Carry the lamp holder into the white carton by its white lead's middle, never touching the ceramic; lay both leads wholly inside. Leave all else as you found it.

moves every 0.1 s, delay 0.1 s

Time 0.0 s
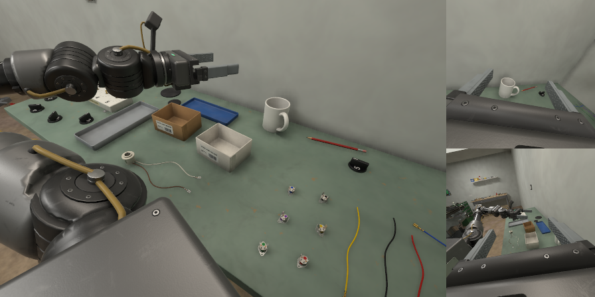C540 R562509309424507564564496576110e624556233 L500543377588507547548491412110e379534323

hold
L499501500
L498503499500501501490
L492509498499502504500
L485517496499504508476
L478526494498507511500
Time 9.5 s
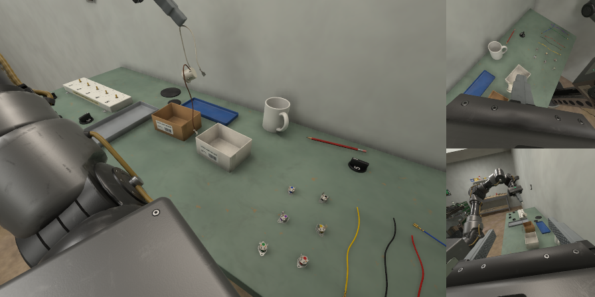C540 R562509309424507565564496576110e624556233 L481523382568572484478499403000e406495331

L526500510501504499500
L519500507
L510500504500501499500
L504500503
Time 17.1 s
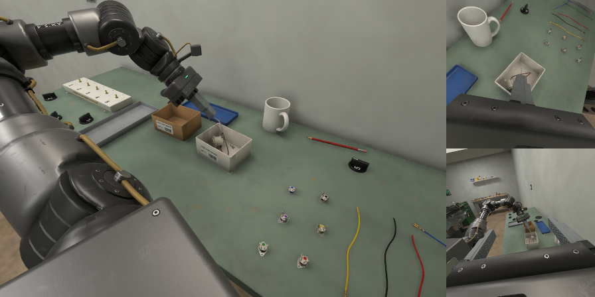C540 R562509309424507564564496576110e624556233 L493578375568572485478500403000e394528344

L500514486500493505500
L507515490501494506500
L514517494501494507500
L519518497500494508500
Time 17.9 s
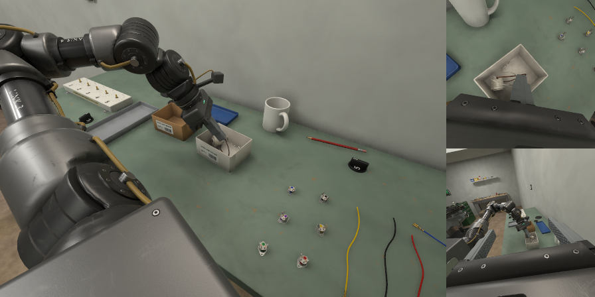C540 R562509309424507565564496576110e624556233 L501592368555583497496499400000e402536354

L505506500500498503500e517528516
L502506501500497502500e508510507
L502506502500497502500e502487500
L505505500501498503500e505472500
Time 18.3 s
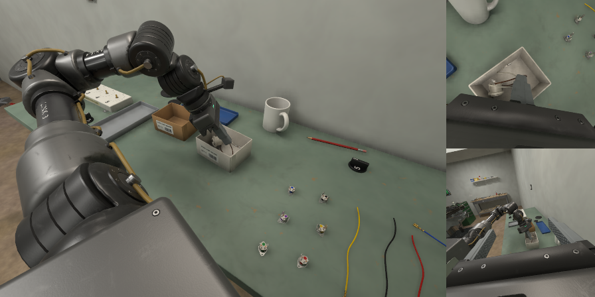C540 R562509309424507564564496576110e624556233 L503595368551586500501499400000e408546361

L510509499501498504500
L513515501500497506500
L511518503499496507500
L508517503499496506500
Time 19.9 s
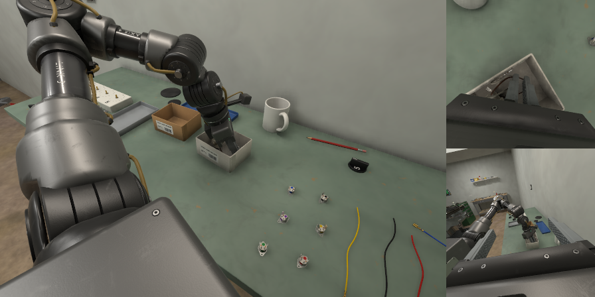C540 R562510309424507564564496576110e624557233 L509606370539592504510500400010e424522364

L497486500
L495478500500500500503
L493468499500500499503
L491460499500500499522
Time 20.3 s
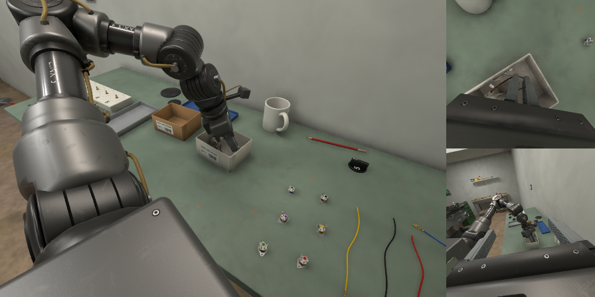C540 R562510309424507564564496576110e624557233 L508600370539592504510500400010e421521362

L490457499501500496500
L490460499501500492533
L490467499501500490500e472537496
L491474500501499489500e480551503
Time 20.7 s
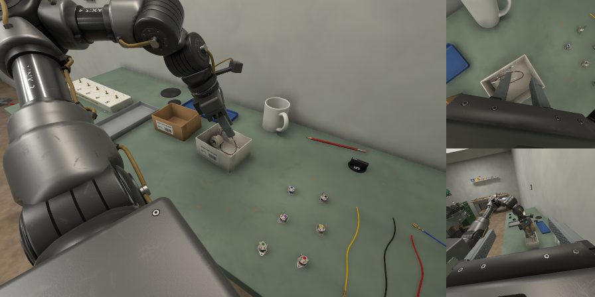C540 R562510309424507564564496576110e624557233 L504583369545589505510500400046e411522357

L493480500501500489510e493561510
L497484499501501491500e495542506
L499487499501501494500e491511496
L497492499500500496500e486496489
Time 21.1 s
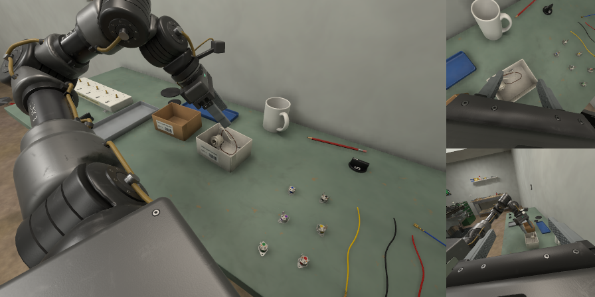C540 R562509309424507564564496576110e624556233 L502574369559581506510500400070e406543359

Le491498493
hold
hold
hold
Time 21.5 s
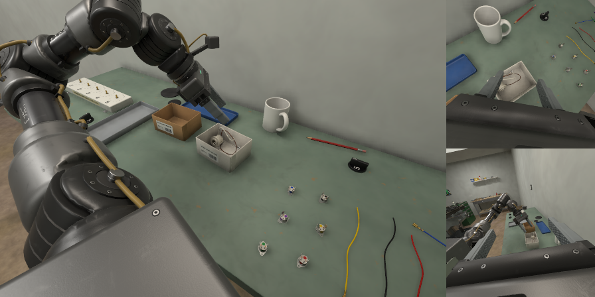C540 R562509309424507564564496576110e624557233 L501572369562579506510500400070e403542356

L501501499501502500497
L501503500501506501490e500497500
L501506501501511502500e502495501
L502509502500515502488e504494502
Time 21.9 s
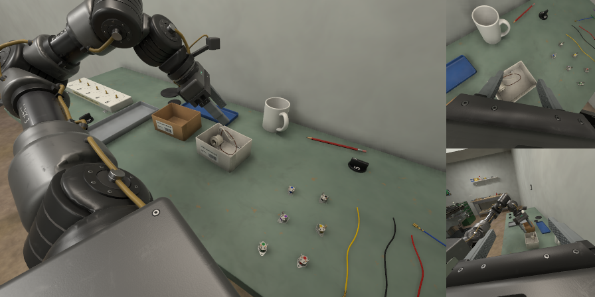C540 R562509309424507564564496576110e624557233 L501572369561579504506501400064e403542356

L502511502501518503500e505486501
L502511502501519503492e507481501
L503511502501519503500
L503511502501519503493
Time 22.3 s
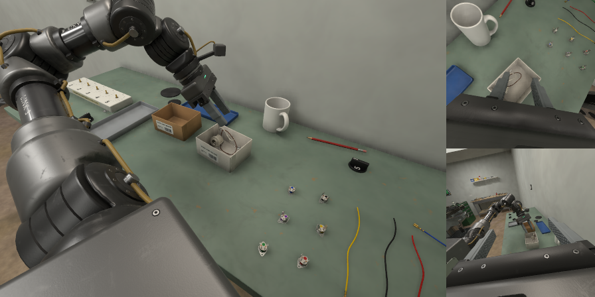C540 R562509309424507564564496576110e624556233 L502577370557581490481501402044e405536356

L502512502502519503500
L502511502502519503492
L502511502501519503500
L502511502501519503492
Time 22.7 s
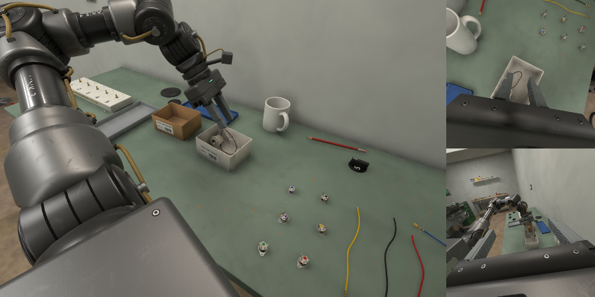C540 R562509309424507564564496576110e624556233 L503581371549584477455502411029e411525358

L501512502501519503500
L501512502501518503497
L502513500501514502500
L503514499501510501500
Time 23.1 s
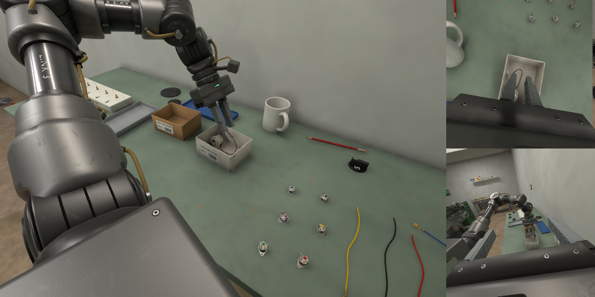C540 R562509309424507565564496576110e624556233 L503586372537587466432500426018e423515360

L502515498
L502515497500502500500
L502512497
L502508498
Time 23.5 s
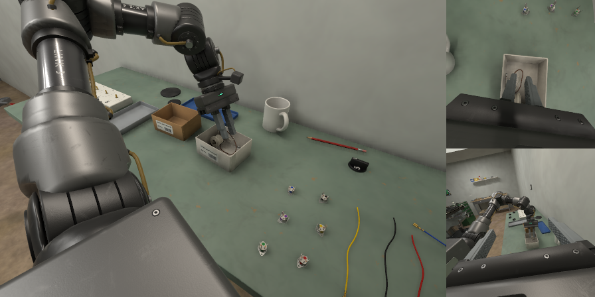C540 R562509309424507564564496576110e624556233 L504593371533587463425500433018e427514362

hold
hold
hold
hold
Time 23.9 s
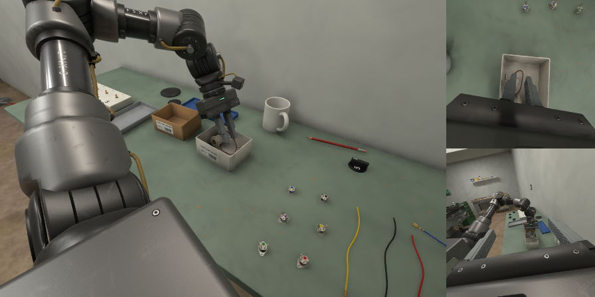C540 R562509309424507564564496576110e624556233 L505595371533587463425500434018e428515363

L500500500500500500482
hold
hold
hold
hold
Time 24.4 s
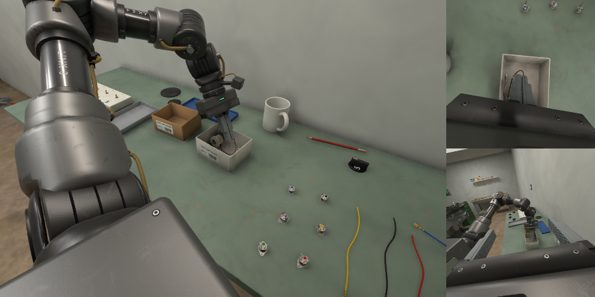C540 R562509309424507564564496576110e624556233 L505595371533587463425500434000e428515363

L500501499501502500500
L500502498501505500500
L500504496501509501500
L499505495501513501500
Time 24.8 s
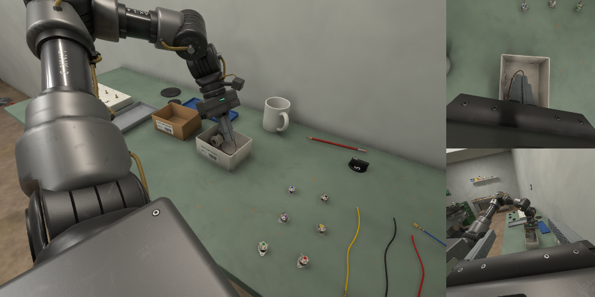C540 R562509309424507564564496576110e624556233 L505595370531587463423501436000e429515363

L499506494502516501500
L499507493502517501500
L499507493502517501500
L499507494502517501500
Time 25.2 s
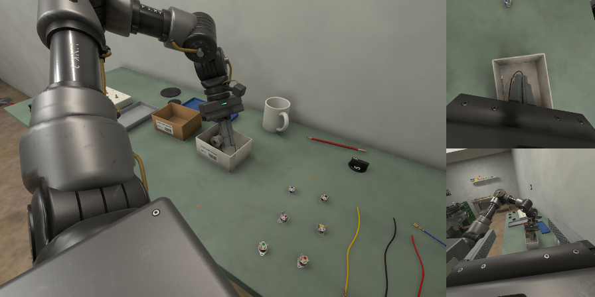C540 R562509309424507564564496576110e624556233 L505598368522589459411501454000e437510364

L499507494502517501500
L499507494502517501500
L498507493502516501500
L498507492502516500500
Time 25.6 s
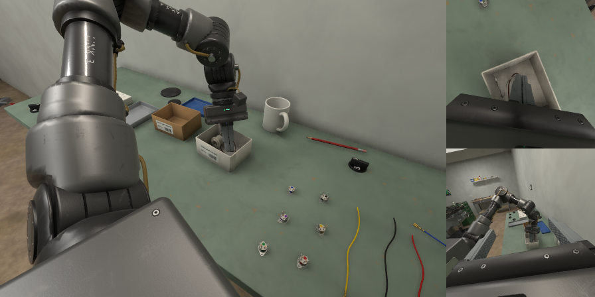C540 R562509309424507564564496576110e624556233 L504601365510590458403500477000e446506364

L498507492502516500500
L499507493503515500500e515497500
L499506494502512500500
L499504496501508500500
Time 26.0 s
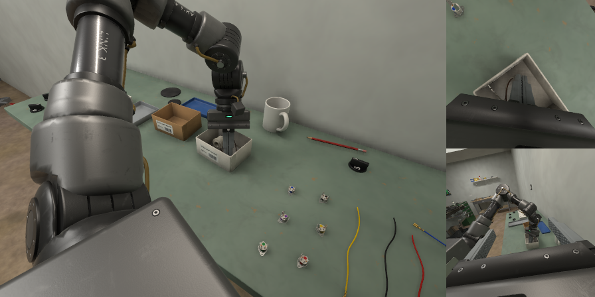C540 R562509309424507564564496576110e624556233 L503604362500592460400500500000e453504364

hold
hold
hold
hold
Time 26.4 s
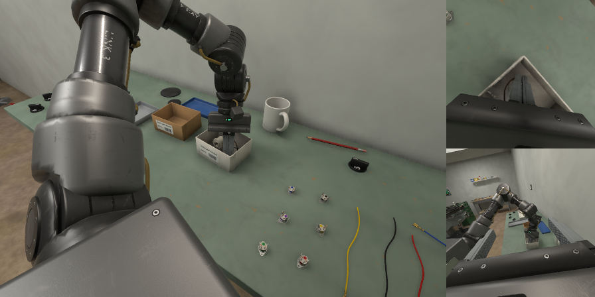C540 R562509309424507564564496576110e624556233 L503605361497592461400500507000e455503364

hold
L500500500500500500510
L500500499500500500509
hold
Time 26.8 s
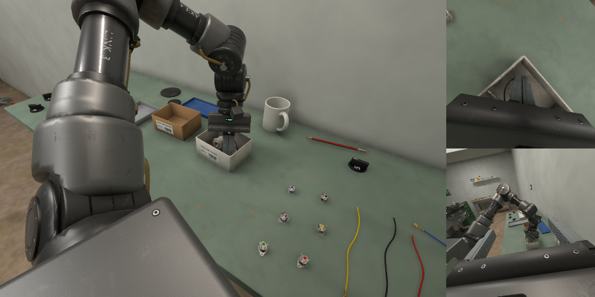C540 R562509309424507564564496576110e624556233 L503605361497592461400500507004e455503364

hold
L500499500
L500497501
L500493502
